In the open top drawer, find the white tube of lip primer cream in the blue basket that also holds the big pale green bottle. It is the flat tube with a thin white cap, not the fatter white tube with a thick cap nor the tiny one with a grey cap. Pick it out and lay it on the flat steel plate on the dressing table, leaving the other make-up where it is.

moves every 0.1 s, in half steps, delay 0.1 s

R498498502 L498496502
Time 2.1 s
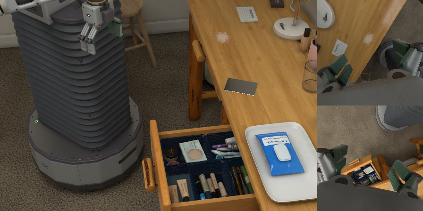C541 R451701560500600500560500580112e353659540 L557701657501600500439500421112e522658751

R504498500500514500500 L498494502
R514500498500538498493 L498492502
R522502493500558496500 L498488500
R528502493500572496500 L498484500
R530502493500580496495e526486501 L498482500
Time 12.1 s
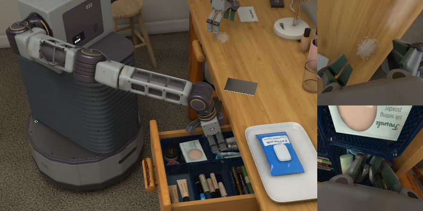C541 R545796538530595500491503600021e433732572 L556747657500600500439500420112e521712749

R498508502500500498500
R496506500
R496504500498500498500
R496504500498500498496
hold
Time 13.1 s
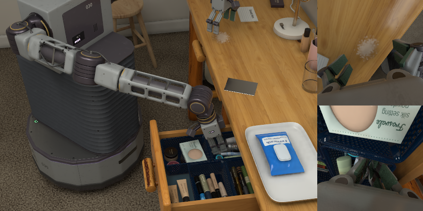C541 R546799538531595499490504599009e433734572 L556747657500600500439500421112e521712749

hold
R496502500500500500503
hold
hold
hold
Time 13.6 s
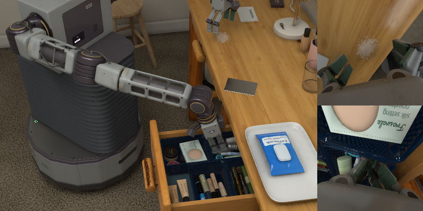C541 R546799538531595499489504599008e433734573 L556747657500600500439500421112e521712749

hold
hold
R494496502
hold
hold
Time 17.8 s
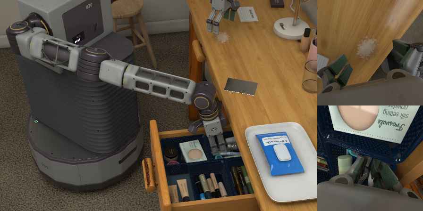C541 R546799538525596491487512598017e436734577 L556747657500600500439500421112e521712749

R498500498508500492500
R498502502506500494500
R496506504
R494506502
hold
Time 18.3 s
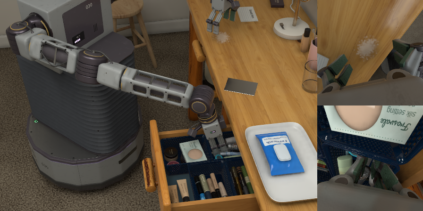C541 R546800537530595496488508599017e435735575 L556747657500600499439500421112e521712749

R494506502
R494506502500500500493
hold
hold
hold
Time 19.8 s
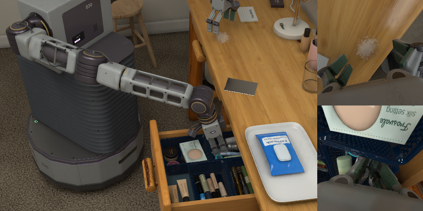C541 R546800538530595496488508599012e434735574 L556747657500600500439500421112e522712749

R494498502
R492492502498500502500
R492486500496502504500
R492482502494502504500
R490482504494502504500
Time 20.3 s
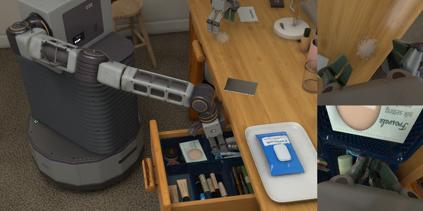C541 R546798538528596494489510599012e435734575 L556747657500600500439500420112e521712749

R492484502
R494488500
R494494502
hold
hold
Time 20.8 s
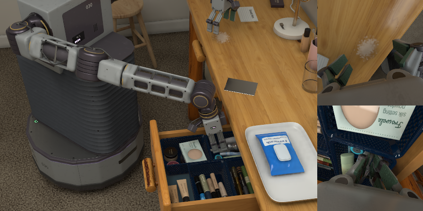C541 R546796538527596492489511599012e435732575 L556747657500600500439500421112e521712749

hold
hold
hold
R494496504
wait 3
R492486500496502500500
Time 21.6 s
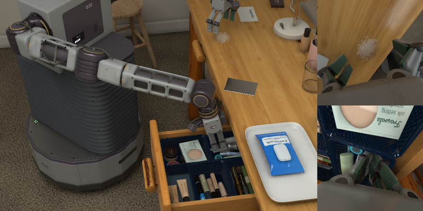C541 R546796538527596492489511599012e435732575 L556747657500600500439500421112e521712749

R492474500494502502500
R492466500494502502500
R492466502496502502500
R492464502496502502500
R492462502
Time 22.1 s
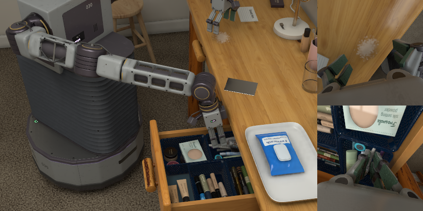C541 R545790538524596488491515598012e434728575 L556747657500600500439500420112e521712749

R486462500500500500500
R476464497504498500500
R468460495508496500500
R464454499512494498500
R464430503510494496500
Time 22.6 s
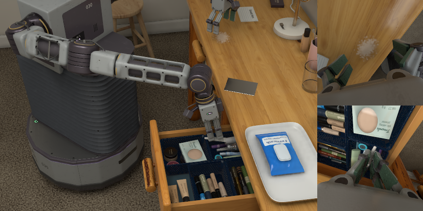C541 R539779537525597492489511599012e427719568 L556747657500600500439500421112e521712749

R468408505508494494500
R478392511504494492500
R490390516502496492500
R509398532502496492500
R525416549502496492500
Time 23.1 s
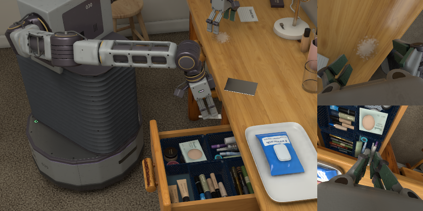C541 R536751541532595497485508598012e419707565 L556747657500600500439500420112e521712749

R542448571502498492500
R556476582502498492500
R563494588502498492500
R563500588502498492500
R561502586502498492500
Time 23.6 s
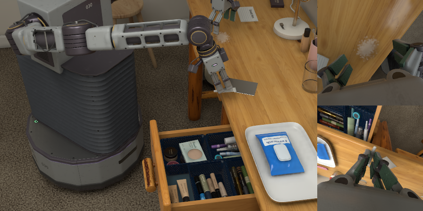C541 R552745563539592499483508598012e430707578 L556747657500600500439500421112e522712749

R558502582
R546500567500500494500
R532500551500500494500
R511498522
hold
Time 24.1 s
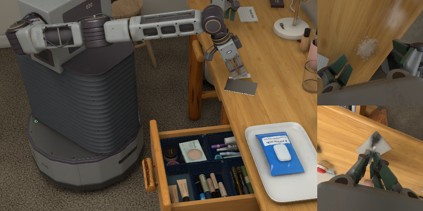C541 R564746579542591500483508598012e440711593 L556747657500600500439500421112e522712749

R494498498
R494498500
hold
R494500502
R494512500
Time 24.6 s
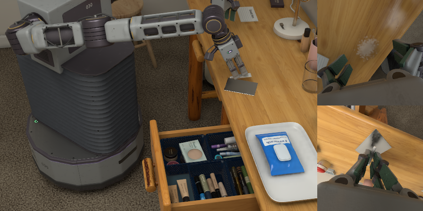C541 R564746579542591500483508598012e440712594 L556747657500600500439500420112e521712749

R494524498
R494532498500500502500
R494532500498498502500
R494524502498500502500
R494512500
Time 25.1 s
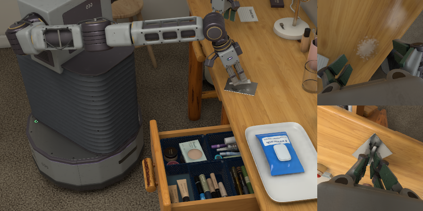C541 R564754579541591499482508598012e440714591 L556747657500600500439500421112e522712749

R494508500
R494506500
R494504500
R494504500500500500510
hold
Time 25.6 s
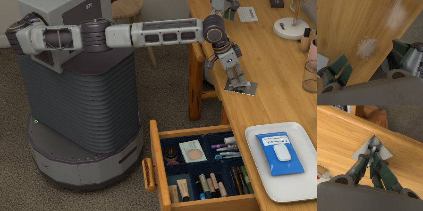C541 R564756579541591499483509598015e440714590 L556747657500600499439500420112e522712749

hold
hold
hold
hold
hold
R486478502500500502503
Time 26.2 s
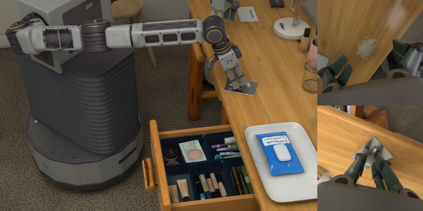C541 R564756579541591499483509598022e440714590 L556747657500600500439500421112e522712749

R476456503500502502514
R464440499
R456436497500500500521e467456471
R446430496e459450467
R442428496502500500516e453448469
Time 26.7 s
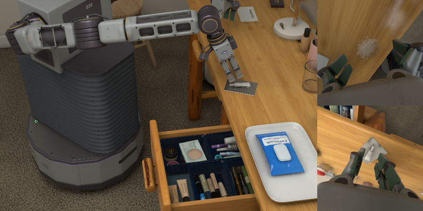C541 R556744579540592499483509598052e431702582 L556747657500600500439500421112e521712749

R450440498e464454485
R464454499e476466499
R482476501e494486504
hold
R496498498
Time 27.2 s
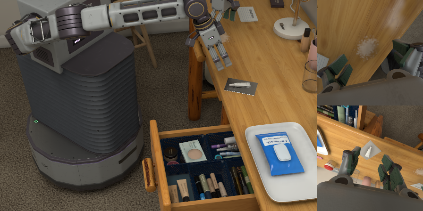C541 R547732578540592499483508598060e424693579 L556747657500600499439500421112e522712749

hold
hold
hold
hold
hold
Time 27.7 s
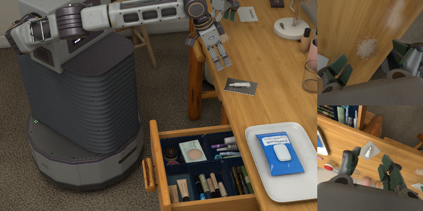C541 R547732578540592499483508598060e423693579 L556747657500600500439500421112e522712749

hold
hold
hold
hold
hold
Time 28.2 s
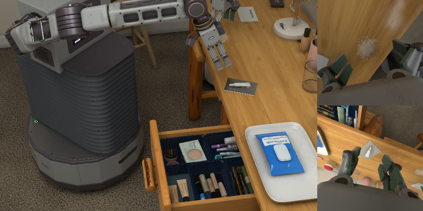C541 R547732578540592499483508598060e423693579 L556747657500600500439500421112e522712749

done
